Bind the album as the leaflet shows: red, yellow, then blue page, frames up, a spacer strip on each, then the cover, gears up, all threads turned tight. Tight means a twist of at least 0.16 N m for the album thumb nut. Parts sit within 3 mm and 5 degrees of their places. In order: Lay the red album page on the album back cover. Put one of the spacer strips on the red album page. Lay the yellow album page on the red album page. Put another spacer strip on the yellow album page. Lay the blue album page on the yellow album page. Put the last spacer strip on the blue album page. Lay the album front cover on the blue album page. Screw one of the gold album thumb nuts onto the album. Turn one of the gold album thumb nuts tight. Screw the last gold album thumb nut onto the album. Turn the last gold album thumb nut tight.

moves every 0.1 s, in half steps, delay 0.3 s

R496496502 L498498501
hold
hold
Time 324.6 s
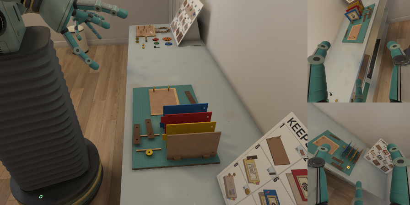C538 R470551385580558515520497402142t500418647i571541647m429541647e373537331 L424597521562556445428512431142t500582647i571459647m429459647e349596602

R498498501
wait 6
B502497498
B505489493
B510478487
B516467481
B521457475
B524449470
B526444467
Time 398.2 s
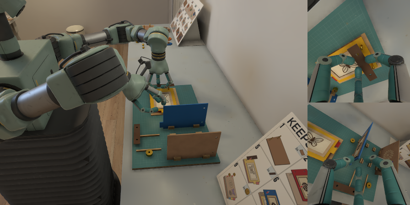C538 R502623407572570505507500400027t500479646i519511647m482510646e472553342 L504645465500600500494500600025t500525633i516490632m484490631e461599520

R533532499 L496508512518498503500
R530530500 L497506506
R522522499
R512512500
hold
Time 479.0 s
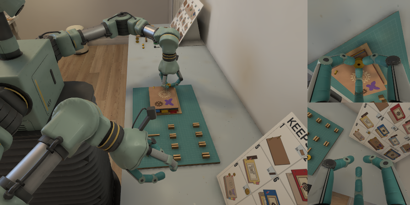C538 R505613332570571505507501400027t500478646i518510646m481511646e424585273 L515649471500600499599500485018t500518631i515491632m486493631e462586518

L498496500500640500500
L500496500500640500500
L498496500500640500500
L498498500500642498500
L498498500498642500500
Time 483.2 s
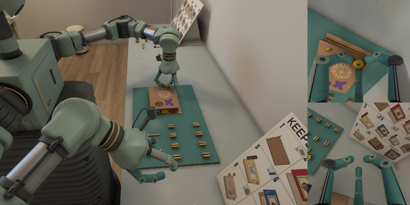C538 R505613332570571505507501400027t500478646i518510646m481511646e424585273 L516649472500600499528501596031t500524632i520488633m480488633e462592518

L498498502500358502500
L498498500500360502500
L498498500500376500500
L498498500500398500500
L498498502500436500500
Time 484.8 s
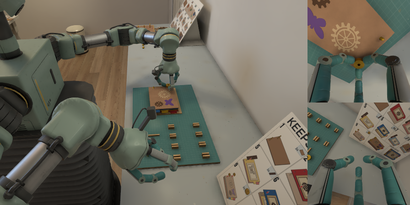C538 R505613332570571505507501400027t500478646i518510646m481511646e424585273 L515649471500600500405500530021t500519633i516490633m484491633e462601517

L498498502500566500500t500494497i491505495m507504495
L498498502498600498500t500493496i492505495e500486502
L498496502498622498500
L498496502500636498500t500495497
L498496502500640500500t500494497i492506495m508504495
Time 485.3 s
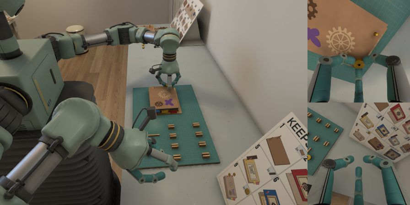C538 R505613332570571505507501400027t500478646i518510646m481511646e424585273 L516649471500600500422500563019t500519632i515491632m485492632e462599517

L498496502500642500500i491507494m509505494
L498496502500640500500t500493496i490507493m510505493
L498496502500640498500
L498496502500640498500i491507494
L498496502498642500500
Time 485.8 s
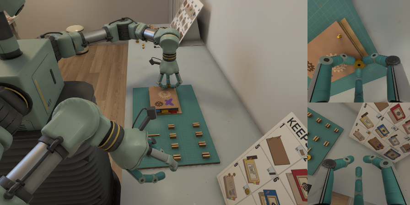C538 R505613332570571505507501400027t500478646i518510646m481511646e424585273 L516649471500600500518500598019t500519632i514491632m485492632e462593518

L498496502500642500500
L498496502500642500500
L498496500500640498500
L498496500498640498500
L498496500498640500500
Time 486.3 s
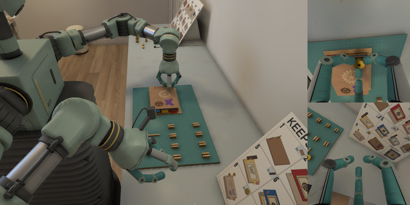C538 R505613332570571505507501400027t500478646i518510646m481511646e424585273 L516649472500600500596500528019t500519632i514492632m485492632e462587517

L498498502500642500500
L498498502500642498500
L498496502500642498500
L496496499500640500500
L496496499500640500500
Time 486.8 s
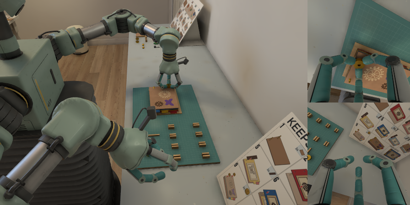C538 R505613332570571505507501400027t500478646i518510646m481511646e424585273 L516649472500600500569500427019t500519632i514492632m485492632e462583517

L498496500498640500500
L498496502498642500500
L498498502500642498500
L498498502500642498500
L498496502500638498500
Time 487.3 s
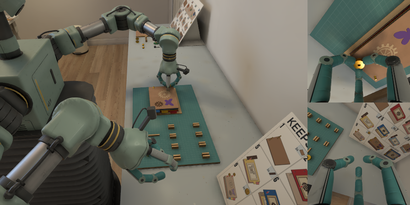C538 R505613332570571505507501400027t500478646i518510646m481511646e424585273 L516649472500600499467499406019t500519632i514492632m485492632e461579516

L498496502500624500500
L498496502500602500500
L498496502500564500500
L498496502500530500500t500494496i493506495m508505495
Lt500495497i495505496m506504496
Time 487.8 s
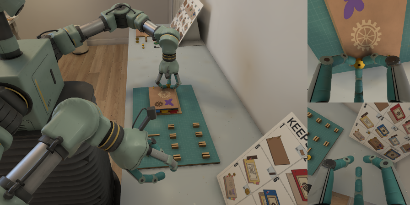C538 R505613332570571505507501400027t500478646i518510646m481511646e424585273 L516649471500600499403500477019t500519632i515492632m485492632e461576515

hold
hold
L498498502500496500500t500497498i497503498m503502498
L498498502500490500500t500499500i499500500m501500500
L498498502500464500500t500501500i501499500m499499500
L498498502500432500500t500503500i502499500m498499500
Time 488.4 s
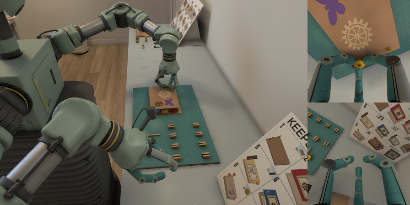C538 R505613332570571505507501400027t500478646i518510646m481511646e424585273 L516649472500600500400500490019t500519632i515492632m485492632e461576515

L498496502500398500500t500504500i503498500m496499500
L498496502500376500500t500504500i503498500m496499500e501520504
L498496502500364500500t500502500
L496498501500360500500i502498500m498498500
L498498502500358500500
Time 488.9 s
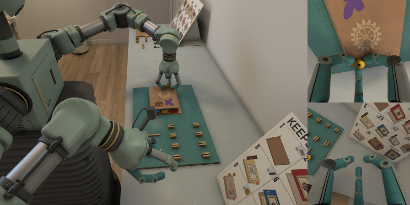C538 R505613332570571505507501400027t500478646i518510646m481511646e424585273 L516649472500600500415500447026t500523633i518490633m482490632e461577515

L498498502500358500500
L498498502500358500500
L498498502500358500500
L498498502500358500500
L498498502500358500500
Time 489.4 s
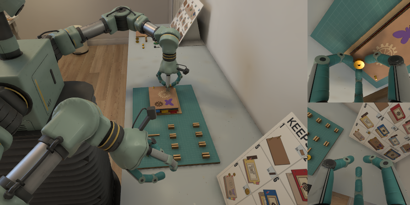C538 R505613332570571505507501400027t500478646i518510646m481511646e424585273 L516649472500600500509500400031t500524632i520488633m480488632e461581517

L498498500500358500500
L498498500500358500500
L498498502500358500500
L498496502500358500500
L498498502500358500500
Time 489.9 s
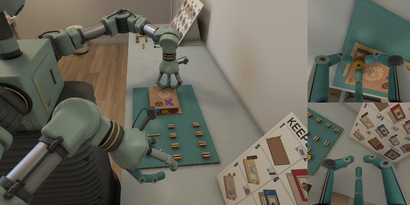C538 R505613332570571505507501400027t500478646i518510646m481511646e424585273 L516649472500600500593500463032t500524632i520488633m479488632e462585517

L498498500500358502500
L498498500498358502500
L498498502500360500500
L498498502500360500500
L496498501500358500500
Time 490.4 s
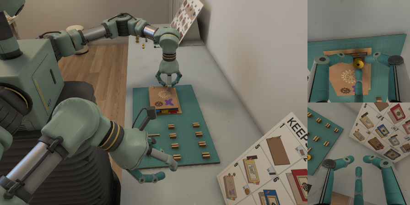C538 R505613332570571505507501400027t500478646i518510646m481511646e424585273 L516649472500600500574500567032t500524632i520488633m479488632e462590518

L498498502500358500500
L498498502500358502500
L498498500500358502500
L498498500500362500500e505534491
L498498500500376500500
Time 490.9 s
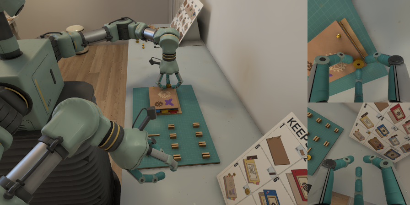C538 R505613332570571505507501400027t500478646i518510646m481511646e424585273 L516649472500600500474500597032t500524632i520488633m479488632e462595518

L498498502500398500500
L498498502500436500500
L498498502500470500500
hold
hold
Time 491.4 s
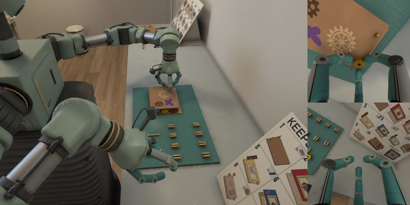C538 R505613332570571505507501400027t500478646i518510646m481511646e424585273 L516649472500600500406500534032t500524632i520488633m479488632e462601517

hold
L498498502500502500500t500494500i495503500m504502500
L498498502500504500500
L498498502500506500500t500495500m504502500
L500498502500508500500t500499500i495503499m504502500
L500498502500508498500t500502500i498502500m504503500
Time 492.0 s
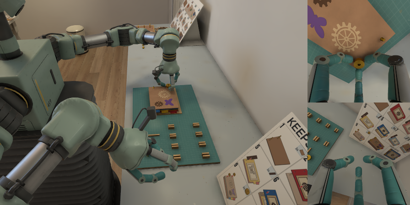C538 R505613332570571505507501400027t500478646i518510646m481511646e424585273 L516649471500600500404500528027t500521633i518489633m481489633e462601517

L498498502500512498500t500501500i499501500m501500500
L498498502500534500500t500496498i494503496m504503497
L498498502500566500500t500491495i489506492m509505493
L498498502500600500500t500489493i485509488m514508489
L497496504498622498500t500490494i487509490m513507491
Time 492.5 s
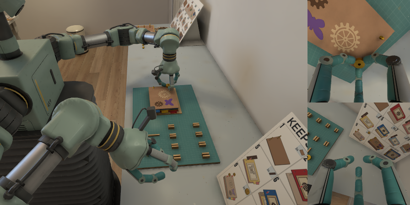C538 R505613332570571505507501400027t500478646i518510646m481511646e424585273 L516649471500600500406500535021t500521633i516491634m484491633e462601517

L498496502498634500500t500492495i490508492m510505493
L498496502500636500500t500491495i489509491m511506492
L498496502500638498500i488509491m512506492
L499496504500638498500
L497496504498640500500
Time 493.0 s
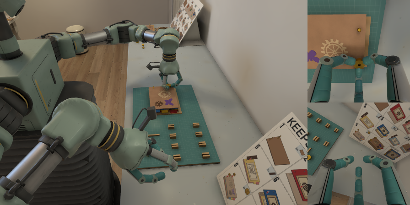C538 R505613332570571505507501400027t500478646i518510646m481511646e424585273 L516649471500600499463501593017t500518632i513491632m486492631e462595518

L499496504500638500500
L500496502500638498500
L500496502500638498500
L498496502498640498500
L498496502498640500500
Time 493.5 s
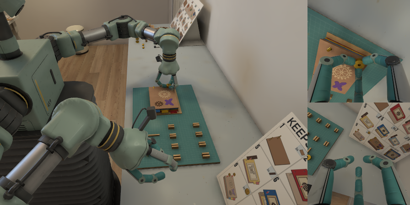C538 R505613332570571505507501400027t500478646i518510646m481511646e424585273 L515649472500600500564501576017t500518632i513491632m486492631e462589518

L500496502500640500500
L500496500500636500500i489510491
L498496500500622498500t500494496i493508494m508504495
L498496500498604498500t500493496i492510493m509505494
L498496500500588498500t500492495i490510492m511505493
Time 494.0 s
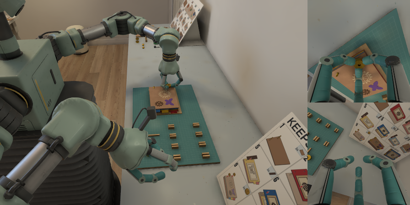C538 R505613332570571505507500400027t500478646i518510646m481511646e424585273 L515649472500600500598500479017t500518632i513490632m486492631e462584517

L498496500500580500500t500493496i492510493m510504494
L498496500500576500500t500492495i491510492m512505493
L498496500500574500500t500491494i489511491m513505492
L498496500500572500500
L498496500500568500500i490512491
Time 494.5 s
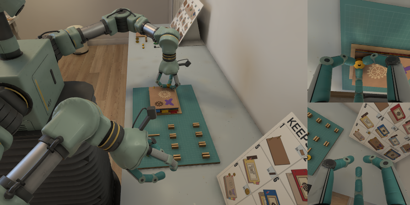C538 R505613332570571505507500400027t500478646i518510646m481511646e424585273 L516649472500600500556500417018t500518632i513491632m485492632e461582517

L498496500500556500500
L496496499500540500500
L496496499500530500500
L496498499500526500500
L496498499500524500500
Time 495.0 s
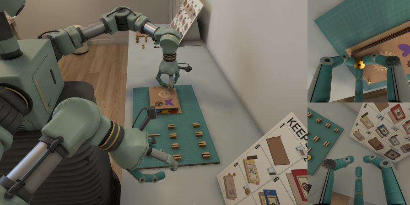C538 R505613332570571505507500400027t500478646i518510646m481511646e424585273 L516649472500600500509500400018t500518632i512490632m485493632e462580516

L496498499498524500500i492514491m514503491
L496496499498524500500
L496496499500526498500
L498496500500526498500
L498496500500526500500
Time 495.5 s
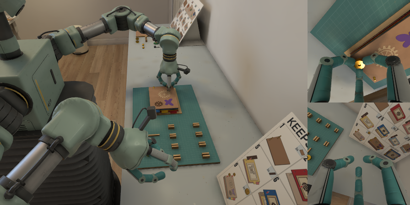C538 R505613332570571505507500400027t500478646i518510646m481511646e424585273 L516649472500600499490499401018t500518632i512490632m485493632e461580516

L498496502500524500500
L496498501500524500500
L496498499500526500500
L496496499500526500500t500490494i492515491m514502492
L496496499500526500500
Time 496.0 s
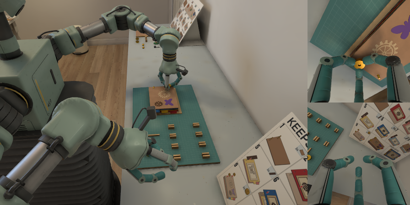C538 R505613332570571505507501400027t500478646i518510646m481511646e424585273 L516649472500600499472499404018t500519632i512490632m485493631e461579516

L498498502500492500500
L498498502
Li490508492m516503491
hold
Li489505493m515505491
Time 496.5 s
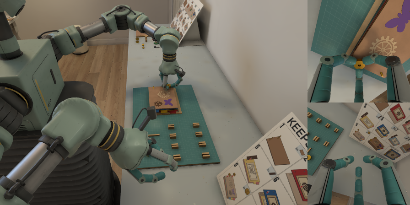C538 R505613332570571505507501400027t500478646i518510646m481511646e424585273 L516649471499600499463499407017t500518632i515496631m485492632e461579516

L498498502500508500500t500490494i487505492m516506490
L498498502500518500500t500490493
L497498504500528500500i487505491m516506489
L497498504498534500500
L497498504498534500500i487506491
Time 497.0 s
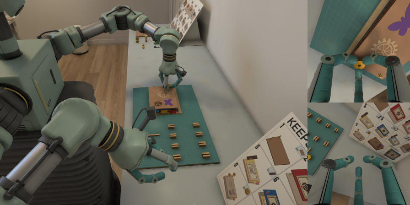C538 R505613332570571505507501400027t500478646i518510646m481511646e424585273 L516650471499600500462499407017t500517631i515496631m485491632e462579516

L497498504500534500500
L497498504500530498500
L498498502500500500500
Lm519502489
hold
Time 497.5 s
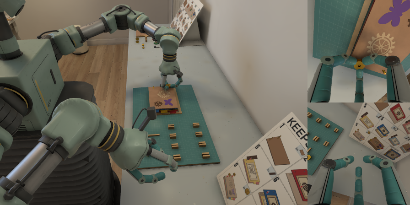C538 R505613332570571505507501400027t500478646i518510646m481511646e424585273 L516649471499600500441499419018t500517631i513493631m483494632e462578515

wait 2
Lt500491494i488507492m517504489
L498498502500498500500t500495498i494504497m509502496
L498498502500496500500t500501500i499500500m501500500
L497498504498494500500t500502500i501500500m499499500
L497498504498494500500t500503500i502499500m499498500
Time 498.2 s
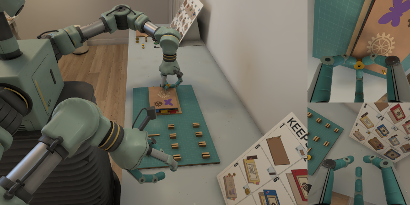C538 R505613332570571505507501400027t500478646i518510646m481511646e424585273 L516649471499600499445499416018t500517631i513493632m483493632e462578515

L498490502t500503499i503498499m498498499
L498476502500496500500t500506500i507495500m496496500
L496460499
L495452493500492500500t500503501
L489462468500474500500
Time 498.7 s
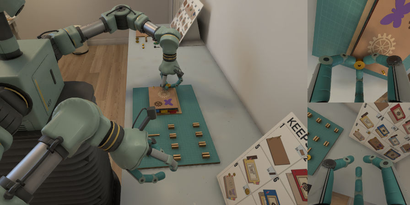C538 R505613332570571505507501400027t500478646i518510646m481511646e424585273 L516649471499600499449499414025t500522631i516491632m481491632e461578516

L483476439500452500500m500499500
L477492414500432500500
L475500399500420500500
L472504393500412500500
L472504391500410500500
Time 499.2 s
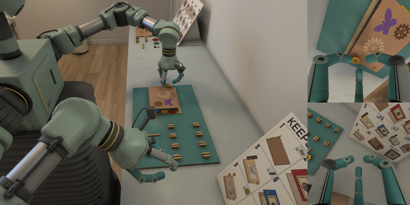C538 R505613332570571505507500400027t500478646i518510646m481511646e424585273 L514641464500600499467499406035t500526632i522488632m478488632e463574511

L470504390500410500500
L470506390500410500500
L470506392500410500500
L472504393500410500500
L472504393500410500500
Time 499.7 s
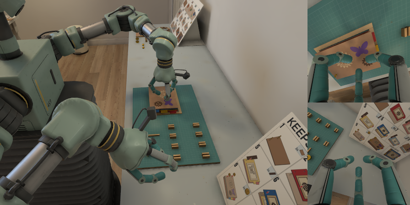C538 R505613332570571505507501400027t500478646i518510646m481511646e424585273 L508643440500600500534500406035t500526632i522488632m478488632e470577497

L472504391500410500500
L472504391498410500500
L470504390498410500500
L472504393498410500500
L470504392500410500500e503530399
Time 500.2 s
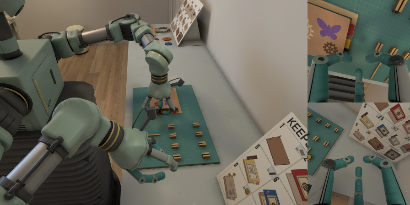C538 R505613332570571505507501400027t500478646i518510646m481511646e424585273 L502644415500600500587500450035t500526632i522488632m478488632e476581478

L473504395500412500500
L473504399500416500500
L477504414500426498500
L478502428498438498500
L484500447498454498500
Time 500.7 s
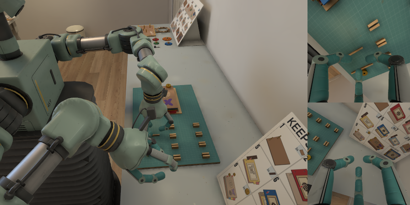C538 R505613332570571505507501400027t500478646i518510646m481511646e424585273 L497646390500600500599500517035t500526632i522488632m478488632e476586455

L489500464498468500500
L495498481
L497498493500494500500
hold
hold
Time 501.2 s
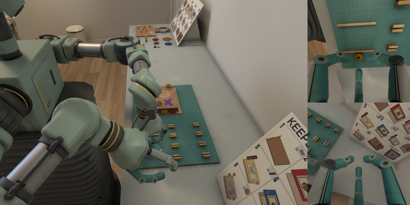C538 R505613332570571505507501400027t500478646i518510646m481511646e424585273 L493647376500600500584500555035t500526632i522488632m478488632e474589444

hold
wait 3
L498506502
L498516502
L498530502
L500536500
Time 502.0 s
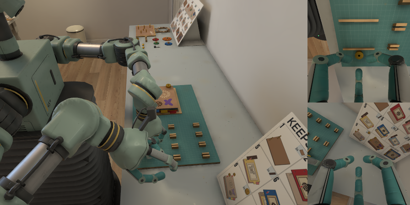C538 R505613332570571505507501400027t500478646i518510646m481511646e424585273 L493647375500600500583500555035t500526632i522488632m478488632e474589443

L498534500
L498526502
L498514502
hold
L498498502500498500500
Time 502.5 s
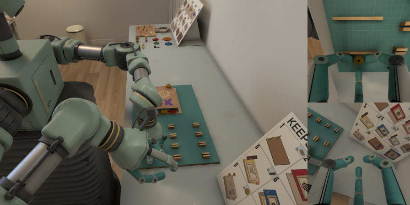C538 R505613332570571505507501400027t500478646i518510646m481511646e424585273 L493654375500600500583500555035t500526632i522488632m478488632e474594443

hold
hold
Lt500496500i497502500m504502500
Lt500495500i496502500
Lm504502500
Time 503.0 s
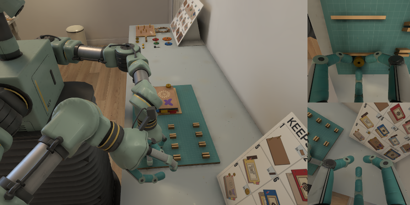C538 R505613332570571505507501400027t500478646i518510646m481511646e424585273 L494655375500600500583500556035t500526632i522487632m478488632e474594443

Lt500497500i496502500m504502500
Lt500497500i496502500m504502500
Lt500500501i496502500m504502500
Lt500502500i501500500m504502500
Lm504502500
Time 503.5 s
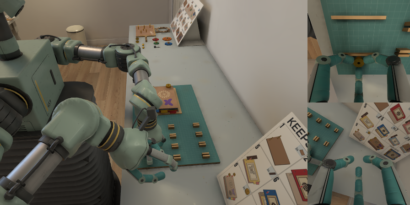C538 R505613332570571505507501400027t500478646i518510646m481511646e424585273 L493655375500600500583500556023t500520633i517490632m484491633e474594443

Lt500499500i500501500m501500500
Lt500496499i496502498m502501498
Li495503498m502501498
Li496502498
hold
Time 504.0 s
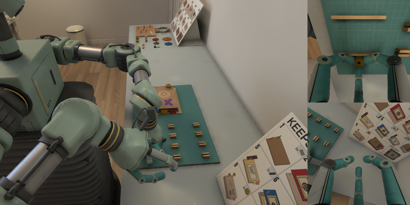C538 R505613332570571505507501400027t500478646i518510646m481511646e424585273 L493655375500600500583500556021t500521633i517490633m487492633e474594443

Lt500497498i496503498m503502498
hold
Lm504502498
L498496502i495503497
L498488502
L499478504t500497498
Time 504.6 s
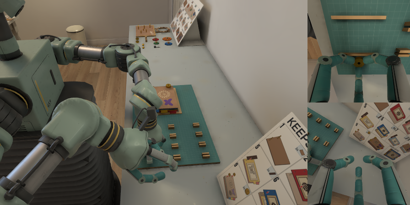C538 R505613332570571505507501400027t500478646i518510646m481511646e424585273 L493655375500600500583500556019t500520632i516490632m487493632e474594443

L499466510500496500500
L499460520500490500500
L501466547498476500500i495504497
L505476576500460500500m504502497
L507486602500446502500e515510599
